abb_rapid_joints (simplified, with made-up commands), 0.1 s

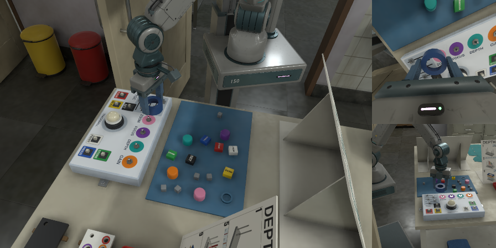R joints 29 30 -30 105 19 51 -117, 358 -391 96, -1 0 -100, 75 -67 -1, 58. Torso joints 479. Camera 959 -401 645, -67 12 -73, 17 99 1
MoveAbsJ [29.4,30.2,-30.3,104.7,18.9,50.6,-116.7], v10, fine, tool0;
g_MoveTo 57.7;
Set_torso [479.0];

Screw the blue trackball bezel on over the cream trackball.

MoveAbsJ [38.1,33.5,-25.2,95.3,16.8,55.0,-138.5], v400, fine, tool0;
g_MoveTo 47.7;
